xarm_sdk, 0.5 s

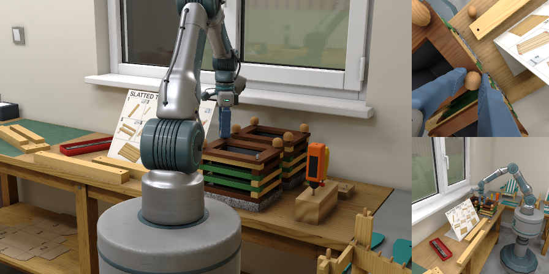R 597 -10 184, 0 1 -100, 95 30 0, 29. Base. Camera -1107 -351 647, 94 22 -27, 23 -97 0
arm.set_servo_cartesian([597.3, -10.2, 184.4, 180.0, -0.4, 107.6])
arm.set_gripper_position(277)
base.move(0.0, 0.0, 0.0)

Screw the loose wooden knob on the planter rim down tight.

arm.set_servo_cartesian([592.8, -25.9, 185.0, 180.1, 0.4, 40.7])
arm.set_gripper_position(183)
base.move(-0.1, -0.1, 0.0)
